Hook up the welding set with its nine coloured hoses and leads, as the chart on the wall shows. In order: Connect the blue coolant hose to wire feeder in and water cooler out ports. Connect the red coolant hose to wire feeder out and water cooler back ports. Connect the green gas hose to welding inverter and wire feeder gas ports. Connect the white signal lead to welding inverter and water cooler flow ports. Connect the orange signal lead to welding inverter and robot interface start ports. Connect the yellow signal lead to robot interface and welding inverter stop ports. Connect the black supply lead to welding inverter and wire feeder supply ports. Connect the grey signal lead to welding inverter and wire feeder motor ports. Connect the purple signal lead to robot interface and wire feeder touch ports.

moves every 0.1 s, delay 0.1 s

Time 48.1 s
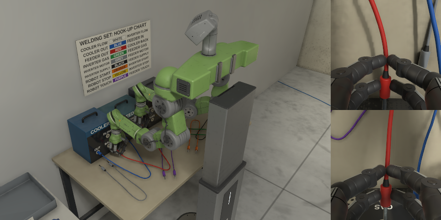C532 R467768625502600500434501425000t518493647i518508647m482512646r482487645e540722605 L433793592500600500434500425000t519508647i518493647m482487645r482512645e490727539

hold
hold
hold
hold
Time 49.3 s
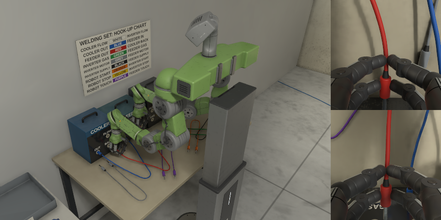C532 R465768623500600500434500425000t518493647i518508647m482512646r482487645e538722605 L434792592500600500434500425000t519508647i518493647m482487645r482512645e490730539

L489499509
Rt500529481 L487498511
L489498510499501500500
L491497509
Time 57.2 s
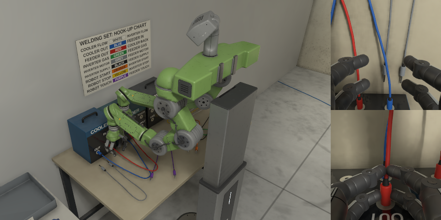C532 R441773624499600500435500424000t519494647i518508647m482512646r482487645e517715608 L436768566500600500434500425044t518530647i518470646m482470646r482530647e499723527

hold
R498500503
R501500500t500528482i500461472m500462476r500536477
R501500500t500517489i500473483m500473485r500526486
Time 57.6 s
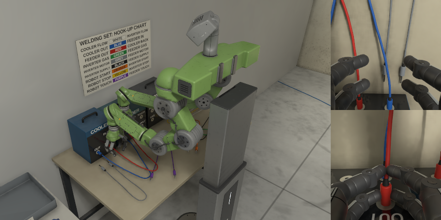C532 R441773624498600501435500424000t519494647i518508647m482512646r482487645e517715608 L436768567500600500434500425044t518530647i518470646m482470646r482530647e499723527

Rt500495497i500499496m500497497r500503497
Rt500479500i500519500m500516501r500486501
Rt500477500i500524500m500519501r500483501
R501499500500500500500t500480501i500526501m500521501r500481501
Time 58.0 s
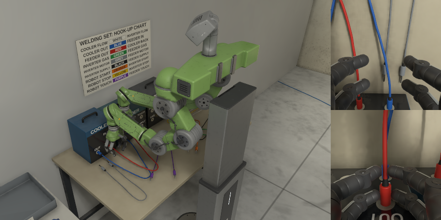C532 R441773624498600501435500424016t519482646i518514645m482517645r482482645e518716607 L436768567500600500434500425044t518530647i518470646m482470646r482530647e499723527

Rt500492501i500512501m500510501r500491501
Rt500499500i500503500m500502500r500498500
hold
Rt500501500i500498500
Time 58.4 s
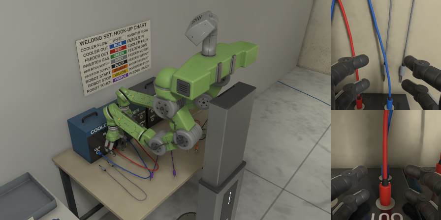C532 R441773624498600501435500424047t519469646i518532646m482531647r482469646e518716607 L436768567500600500434500425044t518530647i518470646m482470646r482530647e500723527

hold
hold
R502498500 L503499501
R506491496 L510496508500499500500
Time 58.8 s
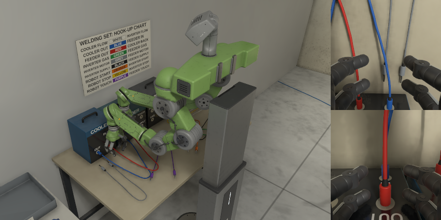C532 R441773624498600501435500424045t519470647i518530646m482530646r482470646e518716607 L436768567500600500434500425044t518530647i518470646m482470646r482530647e500723527

R512483493499500499500 L518492517500496500500
R524480492 L529491527500486501500
R535482493499499498500 L537493534500475501500
R546489497499496498500e514503498 L539496536500466500500e505492502
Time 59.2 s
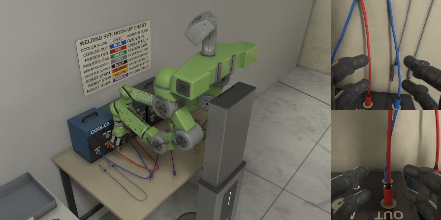C532 R448767621499600500435499424044t519470647i518530646m482530646r482470646e522716606 L445766576499600499445499416044t518530647i518470646m482470646r482530647e502720527

R553495502500491499500 L536500533501462499500
R556500509500482500500e528509497 L527501527501467500500e501499504
R556502514500474499500e521507500 L520501518501476500500e500501504
R553502517500468500500 L510500510501488499500
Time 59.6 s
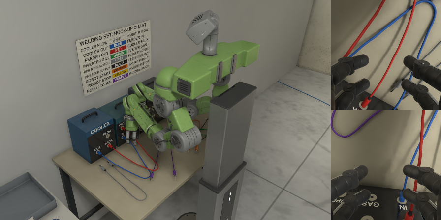C532 R470764622500600500451500413044t519470647i518530646m482530646r482470646e540721604 L458765588499600499491499400044t518530647i518470646m482470646r482530647e504718528

R551503517500466500500
R541503514500471499500
R528502509500479499500 L501499499500500500500
R515501505501489499500 L501500499
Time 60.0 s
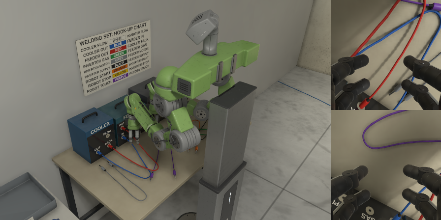C532 R489765629499600499492499400044t519470647i518530646m482530646r482470646e557724602 L460766590500600500498500400044t518530647i518470646m482470646r482530647e504718528

hold
hold
hold
R501500499
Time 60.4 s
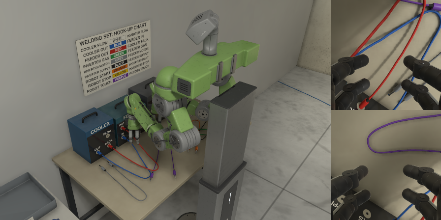C532 R491766630500600500499500400044t519470647i518530646m482530646r482470646e560723602 L460766590500600499498499400044t518530647i518470646m482470646r482530647e504717528

B499494500
B496484500
B493473499
B491463498
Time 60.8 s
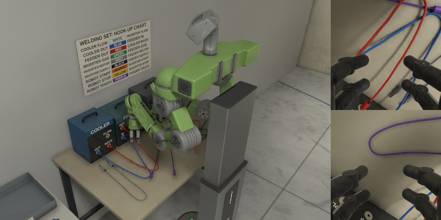C532 R493766631500600500498500400044t519470647i518530646m482530646r482470646e562723603 L462766591501600500498500400044t518530647i518470646m482470646r482530647e506717530

B489454498
B488447499
B487442499
B486440498
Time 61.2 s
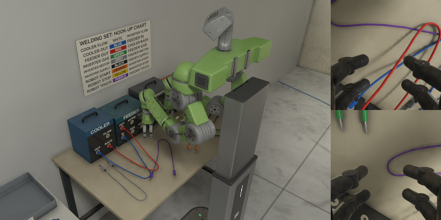C532 R512766645500600500498500400044t519470647i518530646m482530646r482470646e579723614 L481766605500600499497499400044t518530647i518470646m482470646r482530647e522717542

B485440498
B486443498
B488447498
B489453498
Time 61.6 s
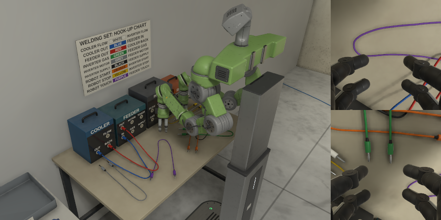C532 R534766660500600500497500400044t519470647i518530646m482530646r482470646e600723630 L503766621500600499497499400044t518530647i518470646m482470646r482530647e544718557

B491462499
B493472499
B496482500
hold
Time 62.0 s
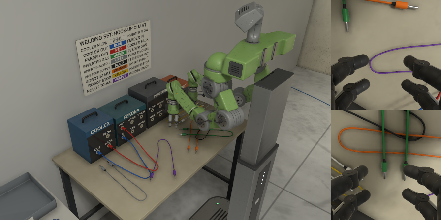C532 R548766670499600499497499400044t519470647i518530646m482530646r482470646e615723640 L516766630500600499496499400044t518530647i518470646m482470646r482530647e558718567

hold
hold
hold
hold
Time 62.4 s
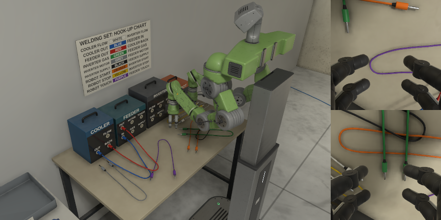C532 R547766669500600500497500400044t519470647i518530646m482530646r482470646e616723641 L516766630501600500497500400044t518530647i518470646m482470646r482530647e559718568

hold
R505512502
R507526502
R509539502
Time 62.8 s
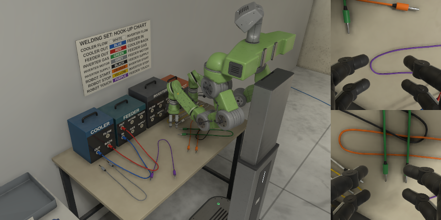C532 R549769670500600500497500400044t519470647i518530646m482530646r482470646e617724641 L517766630500600499497499400044t518530647i518470646m482470646r482530647e559717568

R509545502
R509541502
R508529501
R505515501
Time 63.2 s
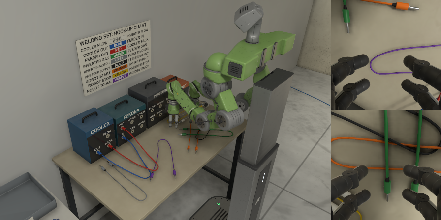C532 R552787671500600500497500400044t519470647i518530646m482530646r482470646e621732639 L516766630500600499497499400044t518530647i518470646m482470646r482530647e559718568

hold
hold
hold
R490508498500501500500t500503500i500498500m500497500r500502500
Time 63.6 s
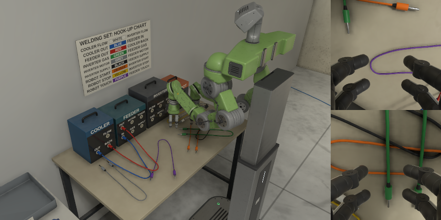C532 R553789671500600500497500400044t519470647i518530646m482530646r482470646e622733639 L516766630500600499497499400044t518530647i518470646m482470646r482530647e559717568

R479517497500503500500t500505500i500495500m500495500r500504500
R474523497500504500500t500505500r500504500
R475526497500503501500t500505500i500496500m500495500r500504500
R484525498500502501500t500504500i500496500m500495500r500504500
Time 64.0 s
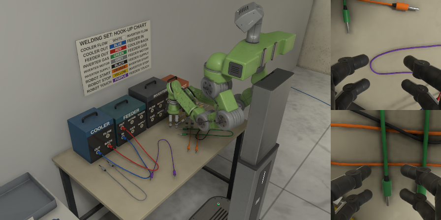C532 R544797671501600500493500400036t519475647i518526646m482526646r482473646e616735641 L516766630500600499497499400044t518530647i518470646m482470646r482530647e559718568

R495520498i500496500r500504500
R504511499501498501500t500506498i500491498m500491498r500509498
R508503500501495501500t500501500i500499500m500499500r500501500
R506500500500496501500t500499500i500500501r500500501
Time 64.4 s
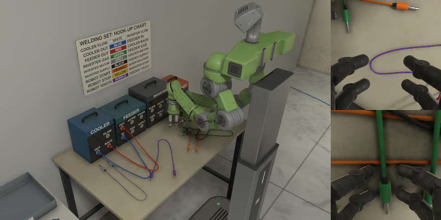C532 R542804670500600500494500400024t519480646i518520646m482519646r482480646e613736642 L516766630500600499497499400044t518530647i518470646m482470646r482530647e559717568

hold
Ri500502501
hold
Ri500502501
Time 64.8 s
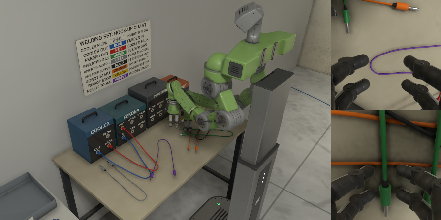C532 R543804670500600500496500400027t519478646i518521646m482521646r482478647e614737641 L516766630500600499497499400044t518530647i518470646m482470646r482530647e559717568

hold
R503501499500500498500i500502500
R504503500500500496500t500502500i500498500m500498500r500504499
Rt500504500i500495500m500496500r500506500
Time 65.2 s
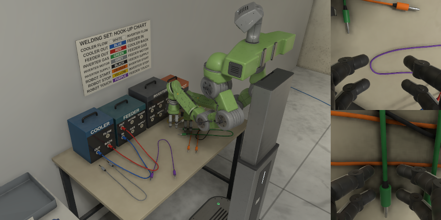C532 R543805670501600500497500400028t519478646i518522647m482521646r482478647e614736641 L516766630500600499497499400044t518530647i518470646m482470646r482530647e559717568

Ri500495500r500505500
Rt500504500i500495499m500496500r500504500
Rt500504500i500494499m500496500r500505500
Rt500504500i500495500m500496500
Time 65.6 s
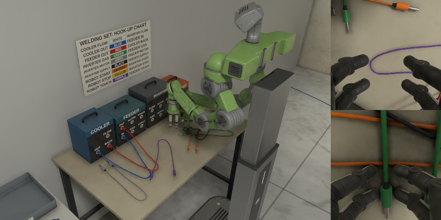C532 R543805671503600500496500400018t519483646i518517646m482518646r482482646e613736642 L516766630500600499497499400044t518530647i518470646m482470646r482530647e559718568

Rt500504500i500496500m500496500
Rt500504500i500496500m500496500r500504500
Rt500504500i500495500m500499500
Rt500504500m500501500r500499500
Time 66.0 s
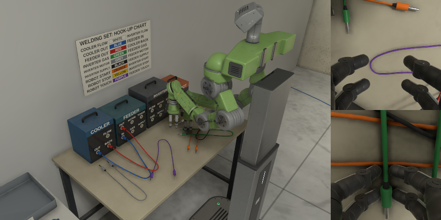C532 R543805671502600500496500400008t519488646i518512646m482515646r482485646e613736642 L516766630500600499497499400044t518530647i518470646m482470646r482530647e559718568

Rt500504500i500496500r500499500
Rt500504500i500495500
Rt500505500i500494500
Rt500505500i500497500
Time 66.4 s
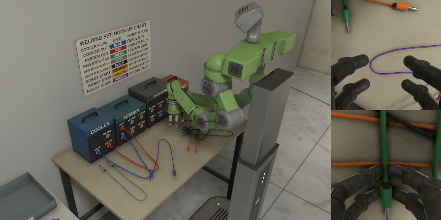C532 R543805671503600500496500400004t519490647i518510647m482516646r482485646e613736642 L516766630500600499497499400044t518530647i518470646m482470646r482530647e559718568

Rt500511495i500484493m500486495r500514495
Rt500522487i500469481m500470485r500530485
Rt500531480i500458469m500461475r500539475
Rt500530481i500459470m500462476
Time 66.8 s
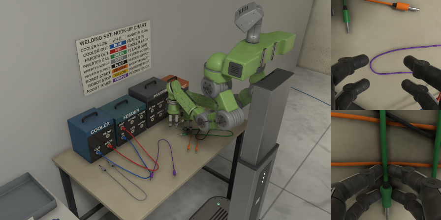C532 R543805671503600500496500400003t519490647i518509647m482513645r482487646e613736642 L516766630500600499497499400044t518530647i518470646m482470646r482530647e559718568

Ri500459471r500537476
Rm500463477
hold
hold
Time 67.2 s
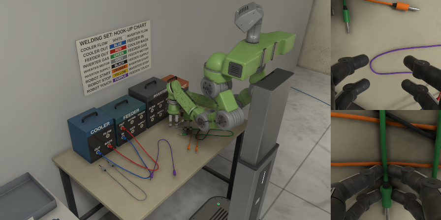C532 R543805671503600500497500400002t519491647i518509647m482513645r482488645e613736642 L516766630500600499497499400044t518530647i518470646m482470646r482530647e559717568

hold
hold
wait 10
R502493499
R502482499500501501500 L502500501
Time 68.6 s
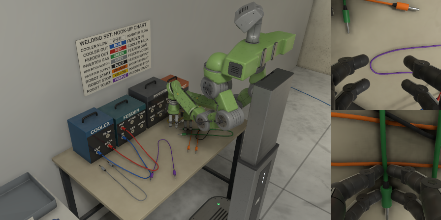C532 R544805670503600500497500400002t519491647i518509647m482513645r482488645e613736642 L516766630500600499497499400044t518530647i518470646m482470646r482530647e559717568

R502473503501502502500 L509501506
R505470507501503502500 L517502512500499500500
R511473517500508502500 L527504520500498500500
R516477528499513501500 L535506527
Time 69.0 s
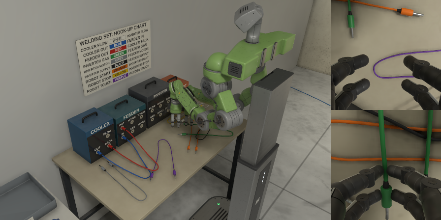C532 R545793673500600501492501400002t519491647i518509647m482513645r482488645e615735641 L521767634500600499498499400044t518530647i518470646m482470646r482530647e559717569

R518481535500516500500 L539509530501498501500
R519483537500517499500 L539513530501498500500
R520483537500517499500 L536519528501498500500
R520483537500517499500 L533526525501498500500
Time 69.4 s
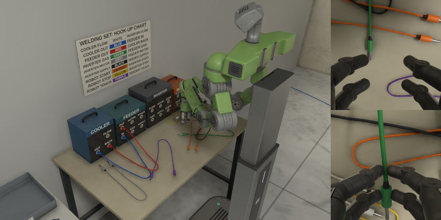C532 R553785688500600500469500405002t519491647i518509647m482513645r482488645e616733644 L537772646499600499501499400044t518530647i518470646m482470646r482530647e560718573

R520484536500517499500 L529532521
R519484534501517500500 L524534517501499499500
R515487527501513500500 L517529512
R511490519501509499500 L510521507501499500500
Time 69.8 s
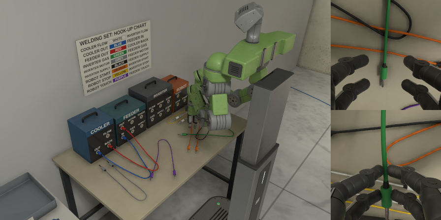C532 R561779703499600500447500415002t519491647i518509647m482513645r482488645e616730649 L549785655500600499503499400044t518530647i518470646m482470646r482530647e561721579

R506495510500505499500 L505511503
R502498502
hold
hold
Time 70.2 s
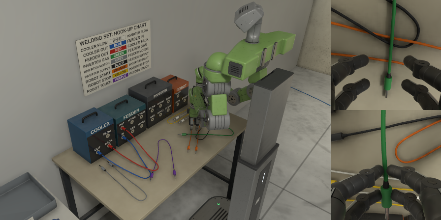C532 R563777707500600500441500419002t519491647i518509647m482513645r482488645e615729651 L551789657499600499503499400044t518530647i518470646m482470646r482530647e561723581

hold
hold
L500500499
L499500499
hold
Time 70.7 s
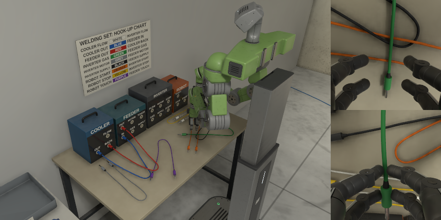C532 R563777707500600500442500419002t519491647i518509647m482513645r482488645e615729651 L551789657499600500503500400044t518530647i518470646m482470646r482530647e561723580

hold
hold
L491508496500505499500t500495500i500505500m500504500r500495500
L481518493500510498500
L478525492500511497500t500495500m500504500r500495500
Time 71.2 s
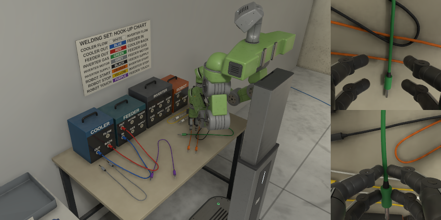C532 R563777707500600500442500419002t519491647i518509647m482513645r482488645e615729651 L549791656500600500500500400042t518529647i518471646m482471646r482530647e561724580

L480527493500510497500t500495500i500505500m500504500r500495500
L488525495501506499500m500504500r500496500
L496521497t500496499i500505499m500505499r500494499
L500512498t500490497i500515496m500515496r500484495
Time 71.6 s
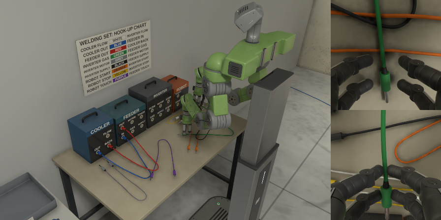C532 R563777707500600500442500419002t519491647i518509647m482513645r482488645e615729651 L541802654504600499487500401030t518522647i518477646m482476646r482523647e559727581

Lt500498500i500502500m500502500r500497500
L501502499500500500500t500493498i500510497m500510497r500490497
Lt500485494i500521491m500520492r500479491
Lt500474487i500534480m500533482r500467481
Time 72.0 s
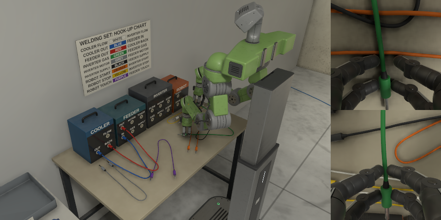C532 R563777707500600500442500419002t519491647i518509647m482513645r482488645e615729651 L541805654503600500487500401017t518517645i518484645m482484644r482515644e559728581

L500500499t500478488i500531481m500533481r500466480
Lt500480489i500529482m500533481
Lr500466480
hold
